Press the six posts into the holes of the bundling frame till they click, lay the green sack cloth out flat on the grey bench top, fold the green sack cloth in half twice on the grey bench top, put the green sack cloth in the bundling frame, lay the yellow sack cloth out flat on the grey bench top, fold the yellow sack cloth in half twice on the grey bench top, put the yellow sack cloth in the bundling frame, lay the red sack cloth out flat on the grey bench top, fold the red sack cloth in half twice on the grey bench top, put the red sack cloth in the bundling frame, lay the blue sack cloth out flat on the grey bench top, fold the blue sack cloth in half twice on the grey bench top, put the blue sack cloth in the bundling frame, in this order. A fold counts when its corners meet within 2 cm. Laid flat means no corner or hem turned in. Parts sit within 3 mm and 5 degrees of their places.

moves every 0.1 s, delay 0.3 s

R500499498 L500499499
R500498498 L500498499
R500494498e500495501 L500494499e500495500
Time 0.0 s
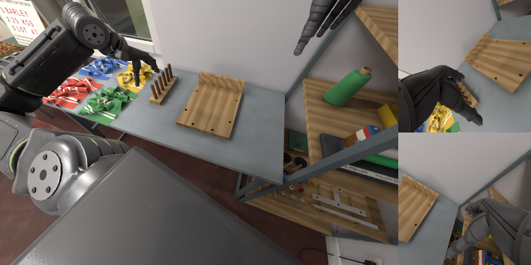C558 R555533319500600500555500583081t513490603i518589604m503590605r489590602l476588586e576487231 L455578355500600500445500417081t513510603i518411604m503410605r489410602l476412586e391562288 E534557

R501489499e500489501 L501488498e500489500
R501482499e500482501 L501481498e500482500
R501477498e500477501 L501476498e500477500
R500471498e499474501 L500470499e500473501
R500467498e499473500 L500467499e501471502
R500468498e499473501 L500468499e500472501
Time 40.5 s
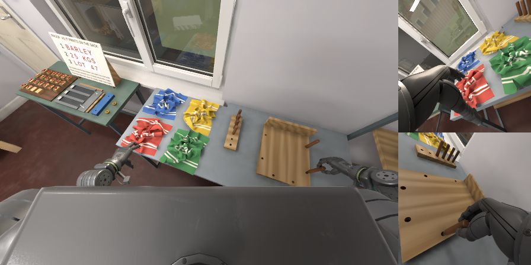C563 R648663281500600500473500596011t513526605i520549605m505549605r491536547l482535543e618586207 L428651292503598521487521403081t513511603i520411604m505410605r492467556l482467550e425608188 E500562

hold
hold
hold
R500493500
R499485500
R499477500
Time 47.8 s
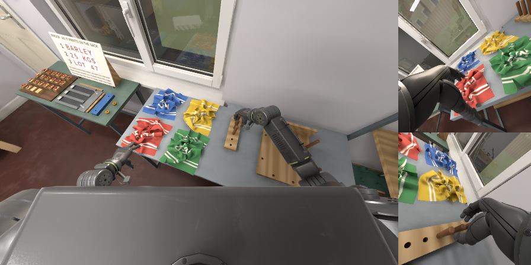C563 R556654341500600500456500590034t513516605i520562605m505562606r491534555l482533550e596613252 L428652292503598521487521403081t513511603i520411604m505410605r492467556l482467550e426608187 E500562

hold
R501500499
R501500498
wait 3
R500508499
R500517499
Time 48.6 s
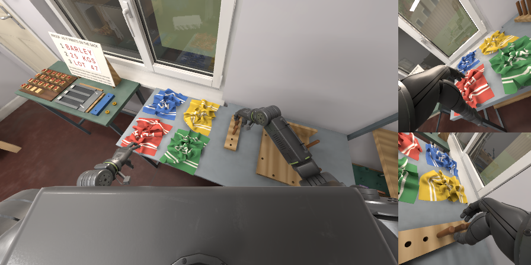C563 R557654341500600500456500590034t513516605i520562605m505562606r491534555l482533550e597613252 L428652292503598521487521403081t513511603i520411604m505410605r492467556l482467550e426608187 E500562

R499527499
R499531499
R499530499
R500525499501501500500
R500515499
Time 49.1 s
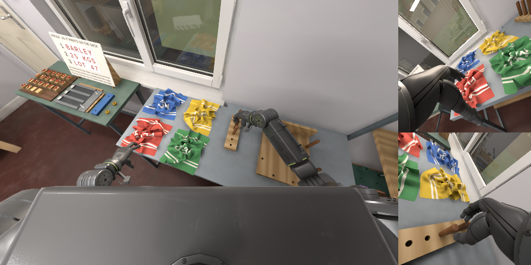C563 R557660341500600500456500590034t513516605i520562605m505562606r491534555l482533550e596613252 L428652292503598521487521403081t513511603i520411604m505410605r492467556l482467550e426608187 E500562

hold
R500501499500500500500
hold
hold
hold
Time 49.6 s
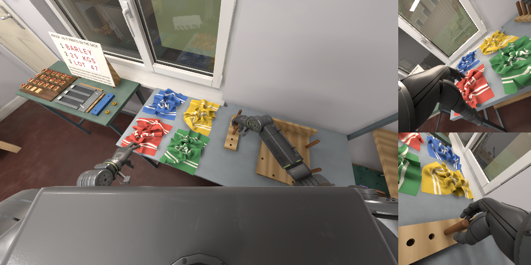C563 R557668341500600500456500590034t513516605i520562605m505562606r491534555l482533550e593615251 L428652292503598521487521403081t513511603i520411604m505410605r492467556l482467550e426608187 E500562

Rt500506500i500495500m500494500
hold
Rt500506500i500495500m500494500
Rt500505500i500495500m500494500
Rt500505500i500495500m500494500
Rt500505500i500495500m500494500
Rt500505500i500494500m500494500
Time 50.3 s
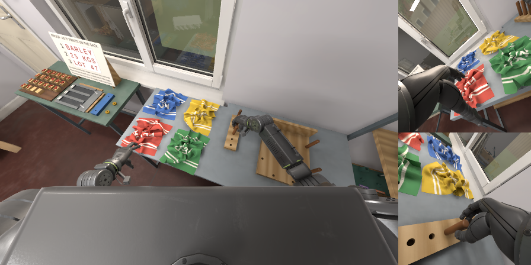C563 R557668341500600500456500590022t513522605i520557605m505556606r491534555l482533550e593615251 L428652292503598521487521403081t513511603i520411604m505410605r492467556l482467550e426608187 E500562

Rt500501500i500494500m500499500
Rt500504499i500498500m500497499
Rt501511496i499497498m500495497r500500499l501500499
Rt501515496i499496498m500494497r500500497l501500498
Rt501513496i499495498
